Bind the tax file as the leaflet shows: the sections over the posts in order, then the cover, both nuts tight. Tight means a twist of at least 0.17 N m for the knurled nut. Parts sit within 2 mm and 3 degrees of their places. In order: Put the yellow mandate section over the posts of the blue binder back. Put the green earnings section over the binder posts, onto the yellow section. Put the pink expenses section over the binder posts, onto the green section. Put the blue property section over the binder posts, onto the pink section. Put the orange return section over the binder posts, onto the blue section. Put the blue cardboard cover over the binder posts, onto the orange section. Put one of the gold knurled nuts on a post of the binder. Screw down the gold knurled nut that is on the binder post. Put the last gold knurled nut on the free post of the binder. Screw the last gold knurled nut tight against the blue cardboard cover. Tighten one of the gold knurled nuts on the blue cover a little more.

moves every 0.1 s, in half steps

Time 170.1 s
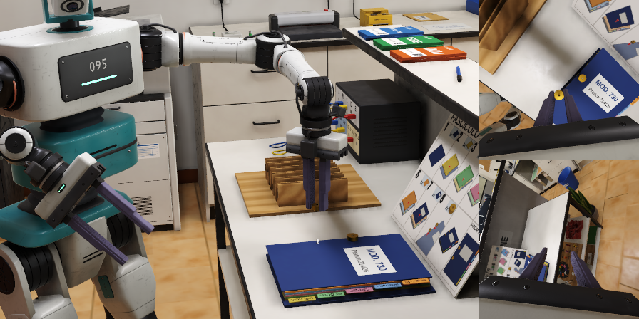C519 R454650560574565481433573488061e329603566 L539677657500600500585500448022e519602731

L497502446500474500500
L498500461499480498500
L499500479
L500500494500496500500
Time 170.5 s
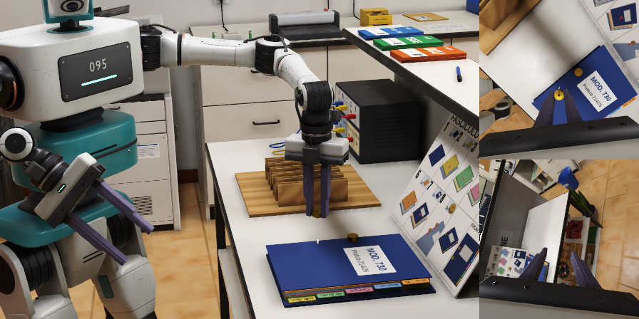C519 R454650560574565481433573488061e329603566 L539677650500600500591500459022e519602722

L499500498
hold
hold
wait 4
L501506502
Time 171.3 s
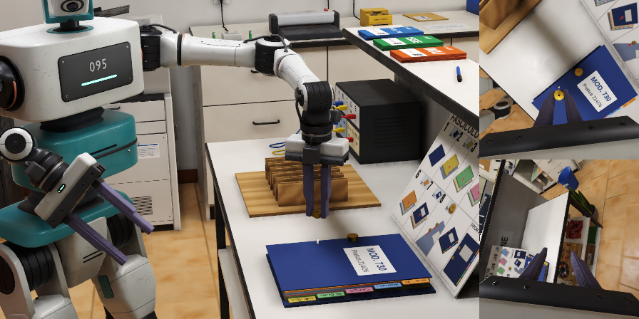C519 R454650560574565481433573488061e329603566 L539677650500600500591500459022e519602722

L501514502
L500528500
L499538498
L500542500
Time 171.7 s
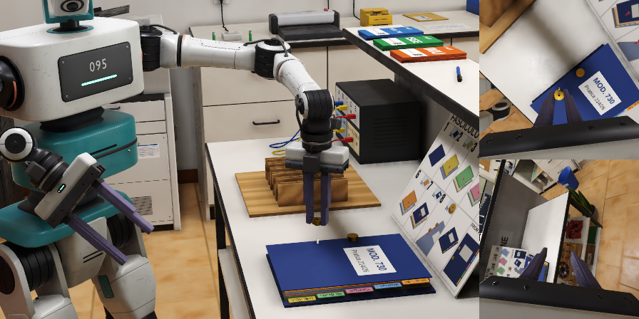C519 R454650560574565481433573488061e329603566 L539683650500600500591500459022e519605722

L500538500
L500530500
L500520500
L500516500
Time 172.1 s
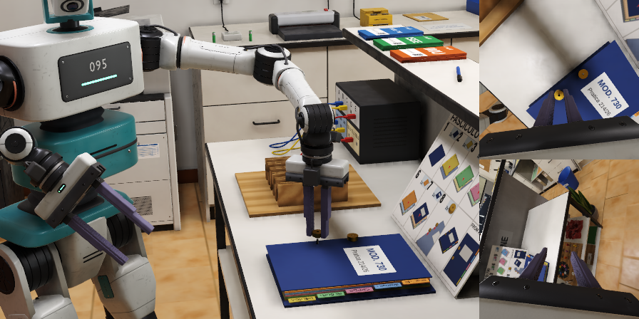C519 R454650560574565481433573488061e329603566 L539689650500600500591500459022e518608721

L500514500
L500512500
L500508500
L500504500
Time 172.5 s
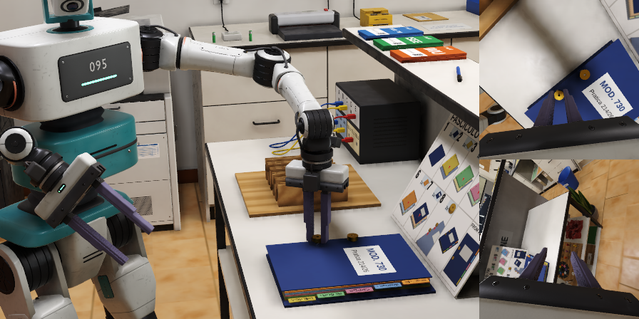C519 R454650560574565481433573488061e329603566 L539692650500600500591500459022e518609721

L500500500500504500500
L500500500500526500500
L500500500500554500500
L500500500500580500500
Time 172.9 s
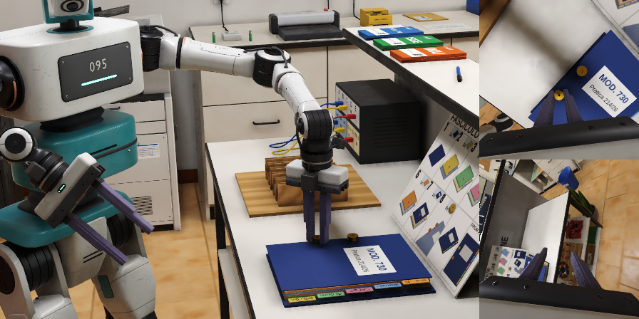C519 R454650560574565481433573488061e329603566 L539692650500600500581500441022e518609721

L500500500500598500500
L500500500500606500500
L500500500500606500500
L500500500500606500500
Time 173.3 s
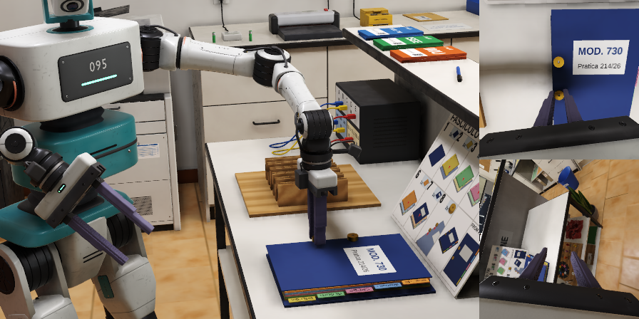C519 R454650560574565481433573488061e329603566 L539692650500600500516500401022e518609721

L500500500500606500500
L500500500500606500500e501492497
L500500500500606500500
L499500498500608500500
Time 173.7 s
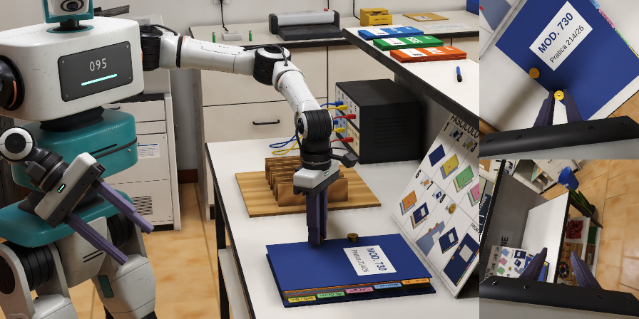C519 R454650560574565481433573488061e329602566 L539692650500600500439500421022e518608721

L499500498500608500500
L499500498500606500500
L499500498500606500500
L499500498500606500500
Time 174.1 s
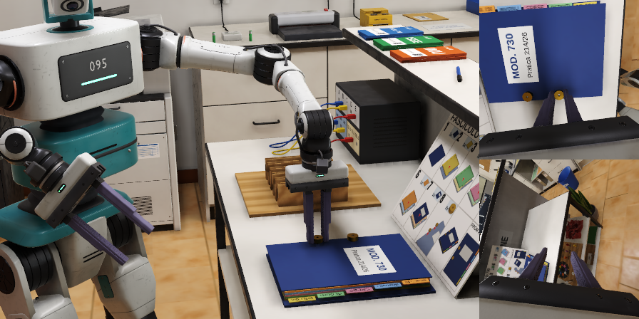C519 R454650560574565481433573488061e329602566 L539692650500600500400500491022e518607721

L499500498500606500500
L499500498500608500500
L499500498500608500500
L499500498500606500500
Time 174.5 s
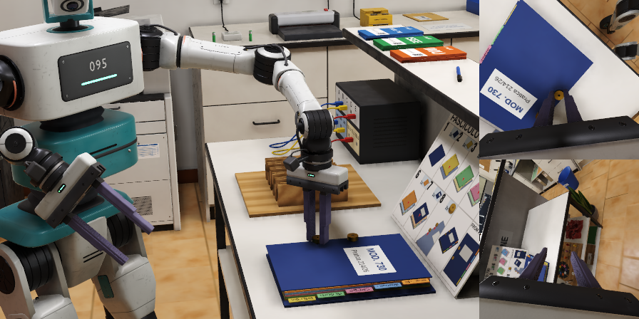C519 R454650560574565481433573488061e329602566 L539692650500600500425500566022e518607721

L499500498500606500500e501492496
L499500498500606500500
L499500498500606500500
L499500498500608500500
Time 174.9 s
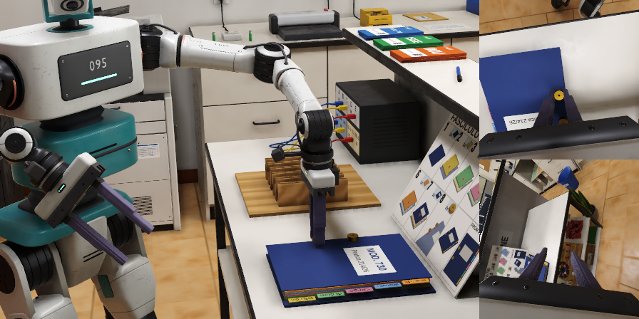C519 R454650560574565481433573488061e329602566 L539693650500600500497500600022e518606720

L499500498500608500500
L500500500500606500500
L500500500500604500500
L500500500500588500500
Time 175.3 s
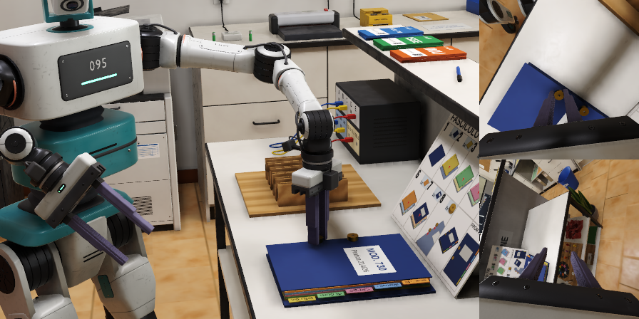C519 R454650560574565481433573488061e329602566 L539693650500600500571500571022e518606720

L500500500500568500500
L500500500500538500500
L500500500500512500500
hold
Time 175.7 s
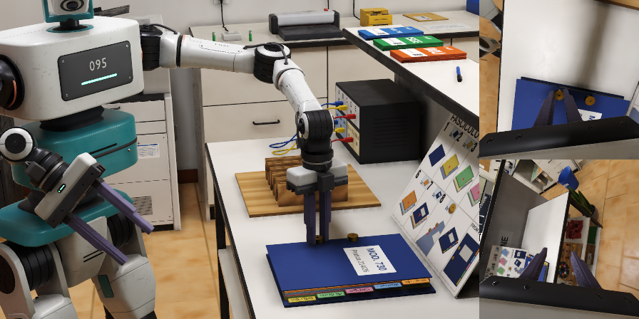C519 R454650560574565481433573488061e329602566 L539693650500600500589500545022e518606720

hold
L500500500500498500514
L500500500500492500512
L499500498500470500500
L499500498500444500500
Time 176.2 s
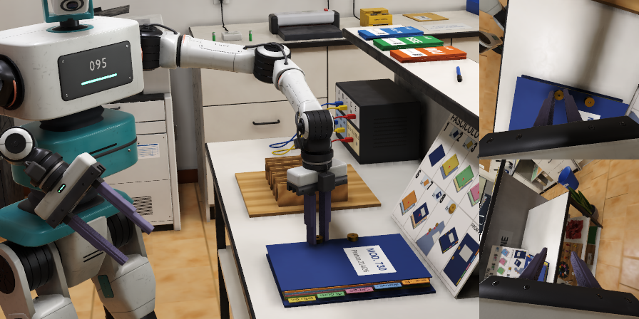C519 R454650560574565481433573488061e329602566 L539693650500600500584500554030e518606720

L500502500500418500500
L500502500500400500500e501496497
L500500500500394500500
L500498500500392500500
